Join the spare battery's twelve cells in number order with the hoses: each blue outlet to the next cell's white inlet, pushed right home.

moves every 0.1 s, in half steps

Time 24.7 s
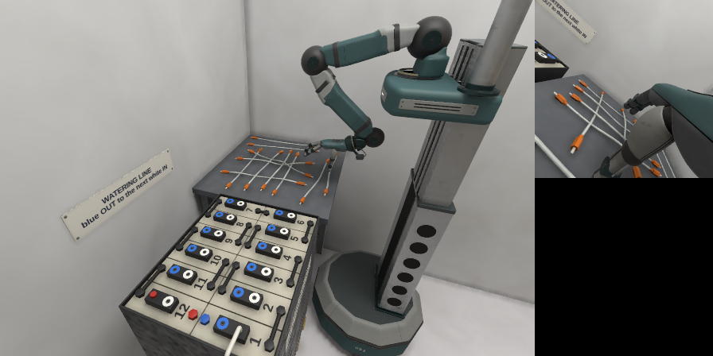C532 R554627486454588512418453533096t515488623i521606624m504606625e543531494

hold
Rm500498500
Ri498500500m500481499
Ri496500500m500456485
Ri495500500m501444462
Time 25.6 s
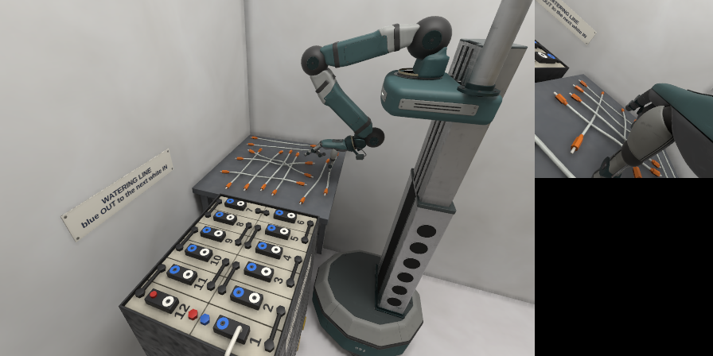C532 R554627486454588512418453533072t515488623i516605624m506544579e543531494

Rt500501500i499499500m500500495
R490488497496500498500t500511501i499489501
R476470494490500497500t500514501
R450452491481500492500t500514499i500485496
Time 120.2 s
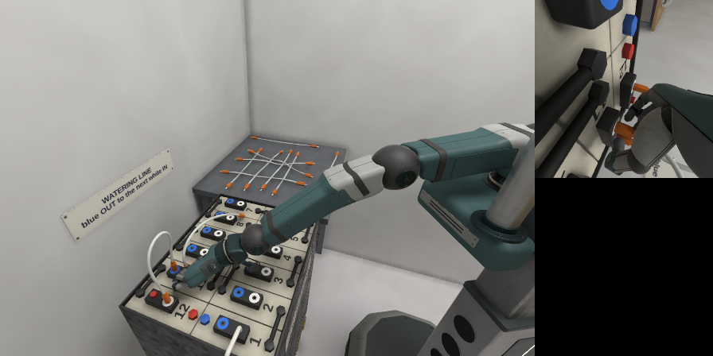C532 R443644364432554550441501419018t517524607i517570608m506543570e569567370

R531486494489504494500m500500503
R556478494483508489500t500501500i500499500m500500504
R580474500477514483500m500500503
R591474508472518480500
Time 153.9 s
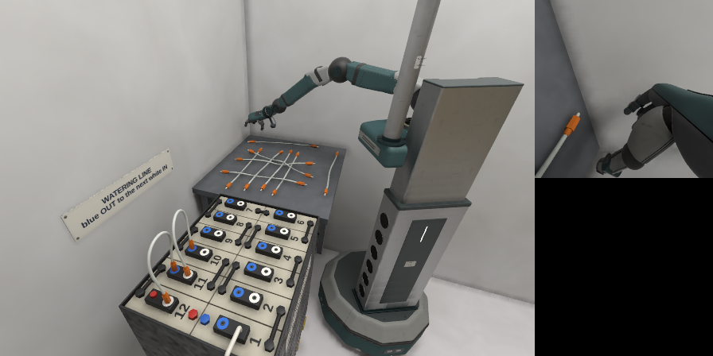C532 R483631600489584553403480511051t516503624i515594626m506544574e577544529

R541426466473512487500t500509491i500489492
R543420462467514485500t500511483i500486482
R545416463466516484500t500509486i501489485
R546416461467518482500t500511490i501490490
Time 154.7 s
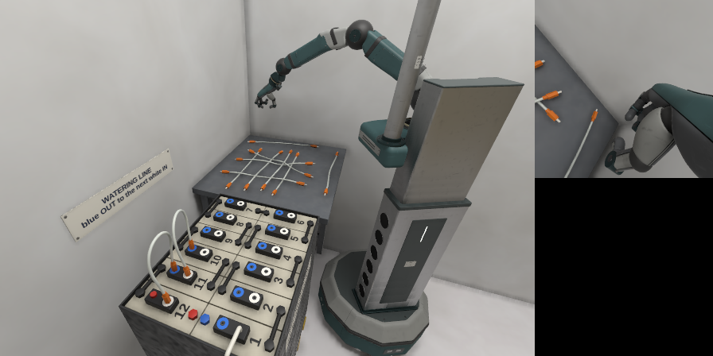C532 R502599583517598512407512535019t517523606i517571607m506543574e587512521

R548418462470522479500t500499500i500499501m500500501
R548418462471522478500t500501500
R546418461473522479500t500501499i501495499
R545420463474522477500t501511496i502487495m500500497
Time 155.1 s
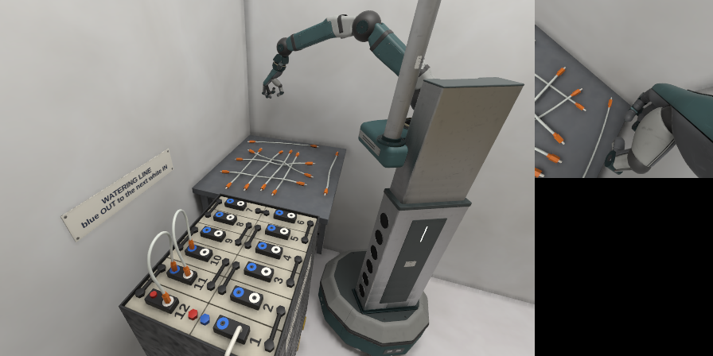C532 R512582574531595490416532545017t517524606i517568607m506544574e592506518

R545422463474522477500t500501500i500501500m499500500
R540432467479518480500t500498501m500500501
R533442472484514482500
R520462484490508490500
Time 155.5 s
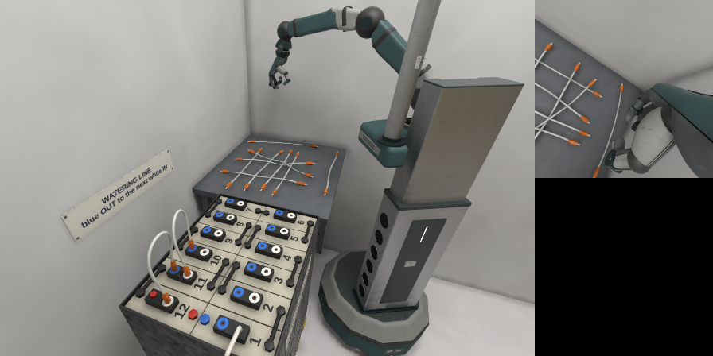C532 R520569567541588474427548549018t517524606i517570607m506544575e594503517

R508484493496504495500t500499500
hold
hold
R496520507503506504500t500502500i500498500
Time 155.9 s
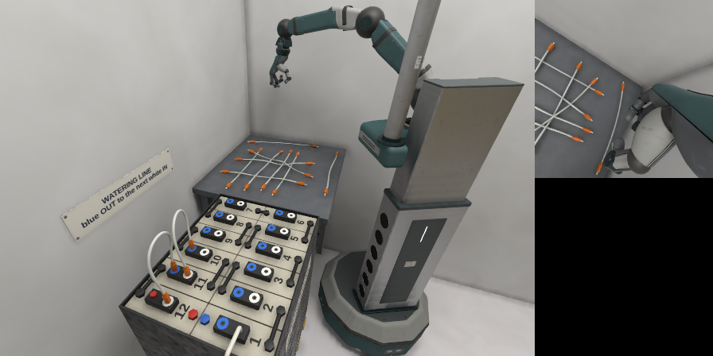C532 R521568567541587473428549549018t517524606i517570607m506544575e594503517

R492544514504514509500t500509497i501491497m500500497
R494566519506522515500t500504499i500496499m500500499
R495578522507528520500t501512496i502490496m500500497
R496584520508532523500t500497502i499503502m500500502
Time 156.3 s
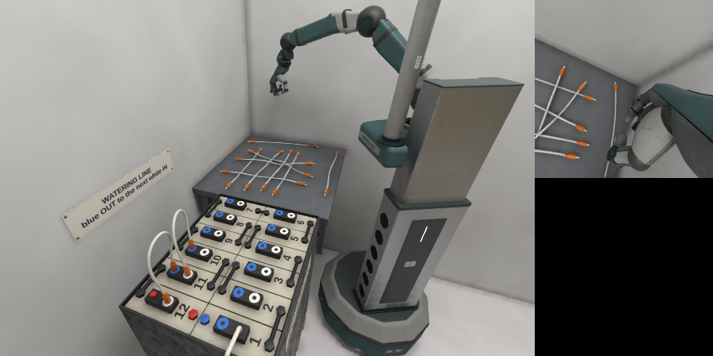C532 R519582571527592471433539563006t518532604i518562605m506544572e595502517

R495586522507532524500t500496502
R494588524507532524500m500500502
R491588525508532527500
R487586527508530527500
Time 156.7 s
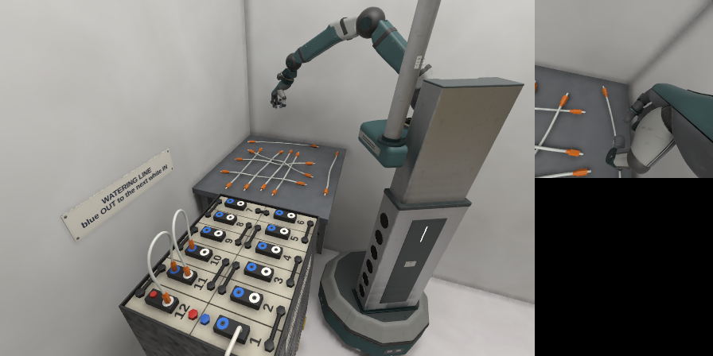C532 R516600575504596472444525579014t517527606i517567608m506543574e595503519

R484584530505530528500
R477586533505530528500
R473584538504528530500
R469582540504528530500
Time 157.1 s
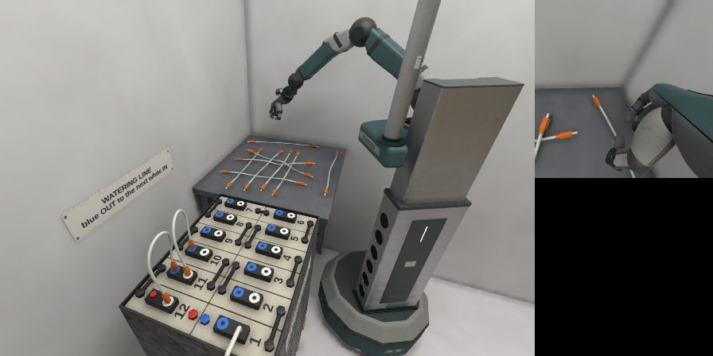C532 R510618582480595477457513589014t517527607i517568608m506543574e591511524

R466578541503528531500
R463576543501526532500
R459574546501526532500
R456572547502524535500
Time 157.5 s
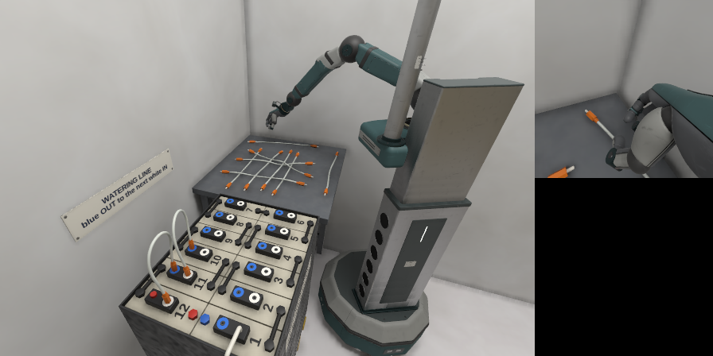C532 R501633591456588483473505596014t517527607i517568608m506543574e585525530

R456570547502522535500
R461564543499520531500
R468556535499516527500
R478542524500512521500
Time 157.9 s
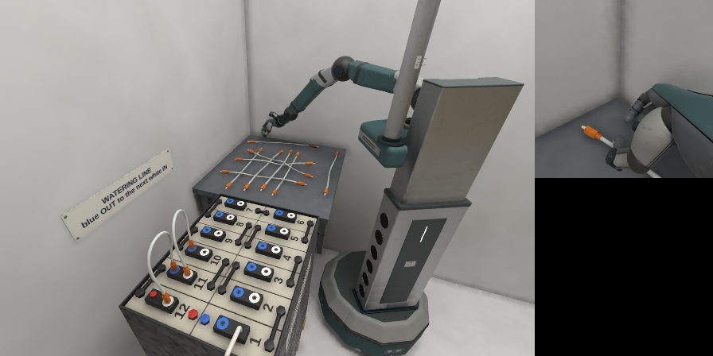C532 R493645599437577490485501599014t517526607i517568608m506543574e581544534

R485530515501508514500
R493516508
R498506504
hold
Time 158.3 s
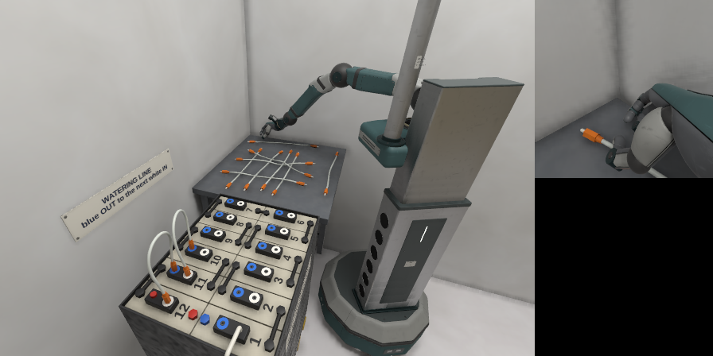C532 R491648601434574492487500599014t517526607i517568608m506543574e581550535

R502500501500500500500
hold
R500500500
R488502498500498500500
R467506494500496500500
R448514490500494500500
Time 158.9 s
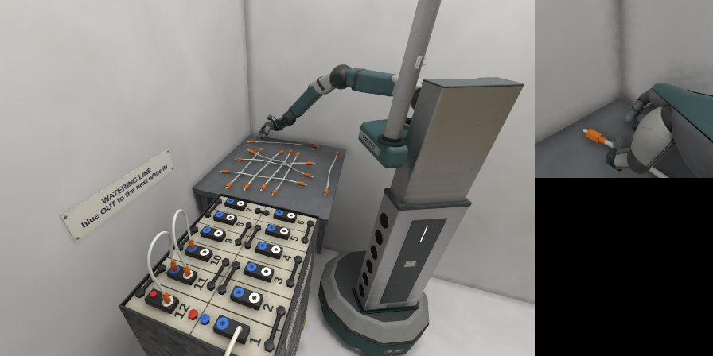C532 R488648600434574491486500599014t517526607i517568608m506543574e580553534

R438518489500494500500
R444524490500494500500
R463532493
R481534497
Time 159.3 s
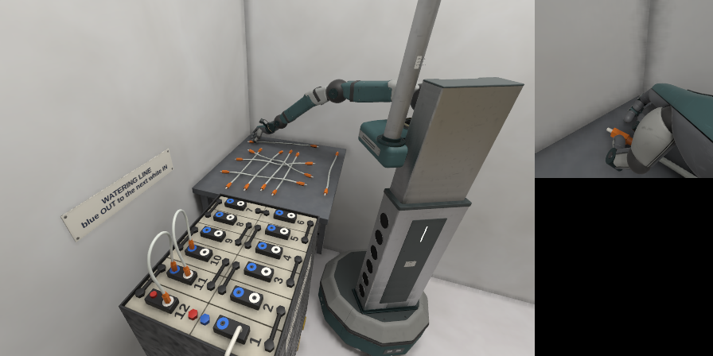C532 R477653598435575488482500598014t517526607i517568608m506543574e578568531

R492526498
R498514499502500501500
R500506500
R502502501500500500500
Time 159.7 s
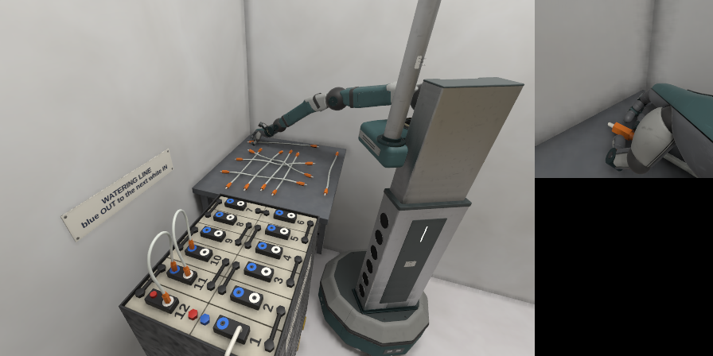C532 R476657598434574488481500598014t517526606i517567608m506544574e578574531

hold
hold
Rt500505500i501495500
hold
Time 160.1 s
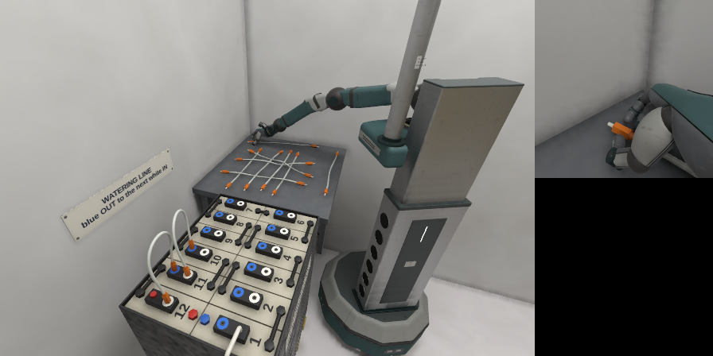C532 R476657598434574488482500598011t518528607i518565608m506543574e578574531

hold
Rt499498500i500495500
Ri500495500
Ri500495500
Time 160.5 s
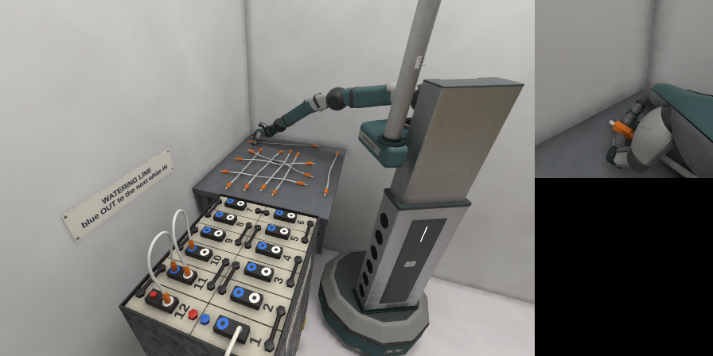C532 R476657598434574488482500598009t518528607i518560608m506543574e578574531

Ri501495500
Ri500499500
Rt501511496i502492495m500500498
Rt502521490i504484488m500500497
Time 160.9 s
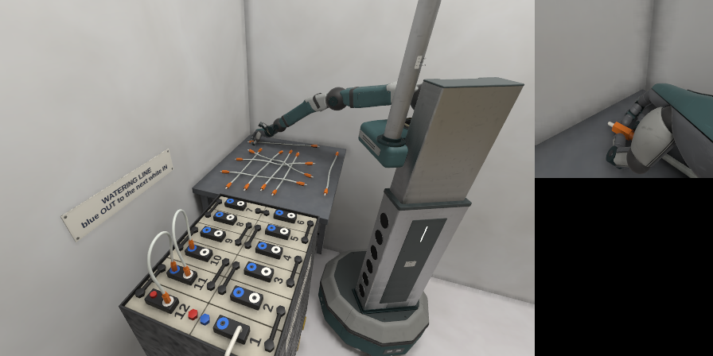C532 R476657598434574488482500598006t518530606i519557607m506544573e578574531

Rt503527485i505478483m500500497
Rt502522487i504481486m500500497
R500498500t502524486i505480485m500500497
R498492499m500500497
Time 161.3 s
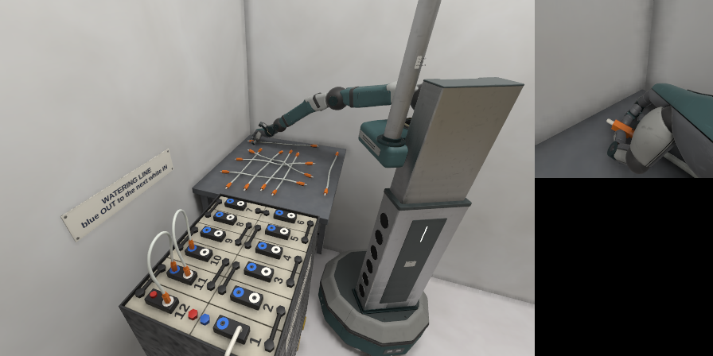C532 R477657598435575488482500598003t519533606i519556607m506545569e578574531

R498486499t501522486i505479483m500500497
R498482499t501520487i505480484m500500497
R500484500t501516490i504482487m500500497
Rt501513492i504484489m500500497
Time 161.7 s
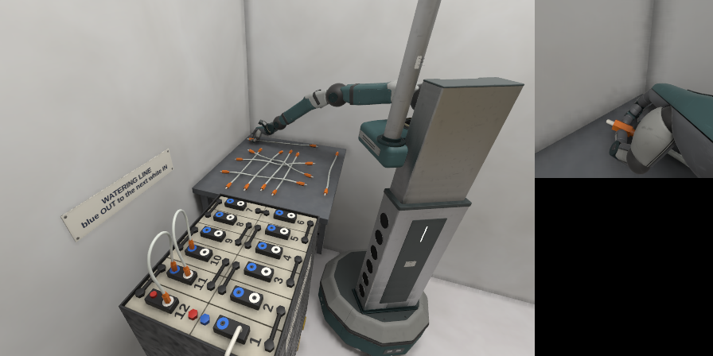C532 R476654598434574488482500598002t518534606i519557608m506545566e578570531

Rt501509494i503487491m500500497
Rt500506496i502490493m500500497
hold
R498494499504498500500
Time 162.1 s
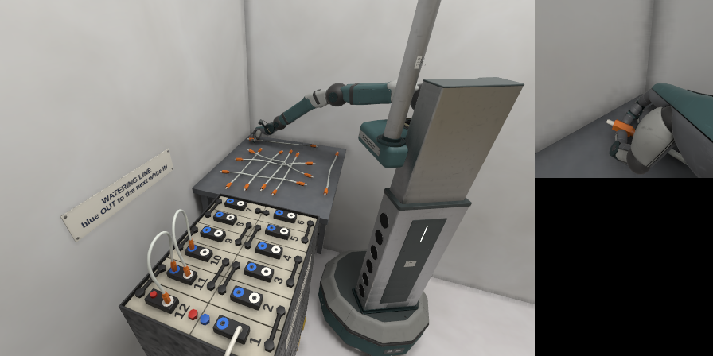C532 R476654598434574488482500598002t518534606i518558607m506545562e578570531

R500486500510494499500
R500476500520488497500
R500466500527484496500
R501462498531482497500
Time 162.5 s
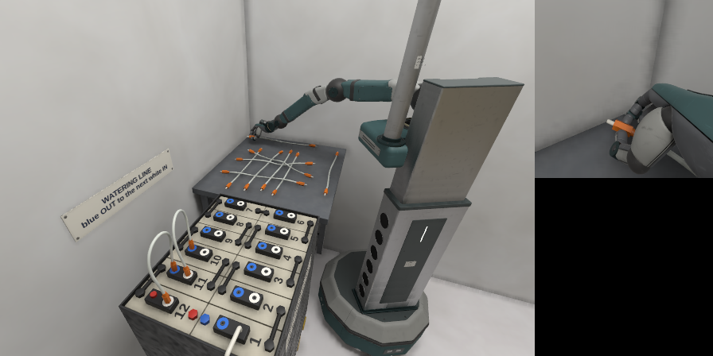C532 R476648599437577493473486595002t518534606i518558607m506545562e577565531

R501462498534482496500
R501462498535482494500
R503462499535484494500
R505464498535484494500
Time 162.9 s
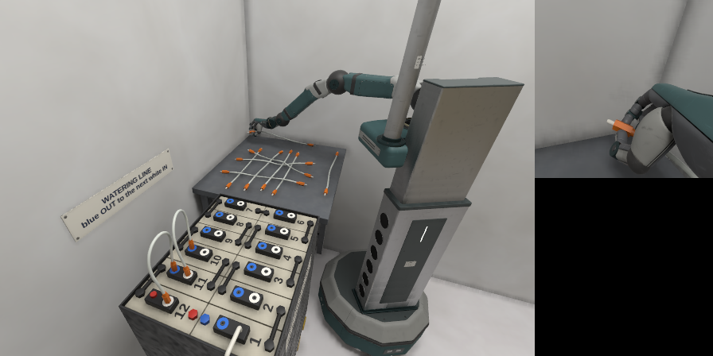C532 R477641599440580506461464585002t518534606i518558607m506545562e577557531

R505466498537486495500
R505466498537486495500
R508468498536488492500
R508466498536488492500
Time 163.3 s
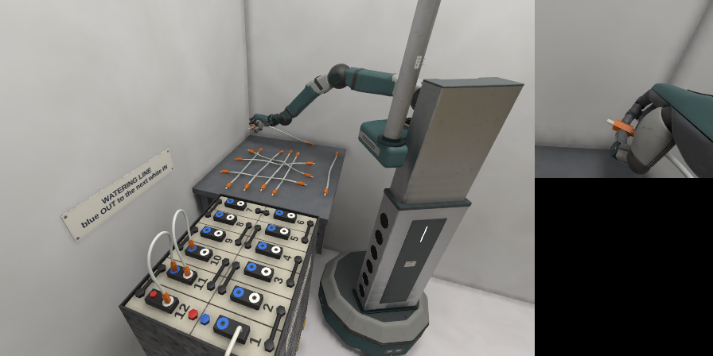C532 R479634599443579521451446569002t518534606i518558607m506545562e577551531

R508466498538490493500
R508466498538490493500
R508468498538492493500
R508468498538492493500
